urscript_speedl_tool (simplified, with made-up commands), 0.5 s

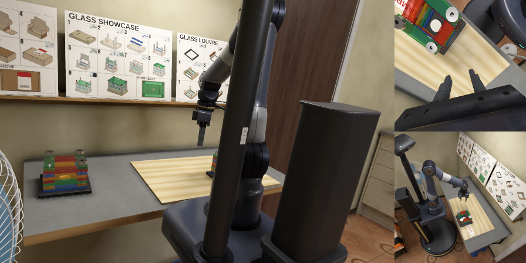R 53 291 975, -1 100 1, -7 1 -100, 43. Base. Camera 463, 3 26 97, 99 -14 0

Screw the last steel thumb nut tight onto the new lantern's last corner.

speedl(in_tool([0.213, -0.117, 0.009, 0.00, 0.00, -0.48]), a=5)
rq_move(155)
set_base([0.000, 0.000, 0.000])
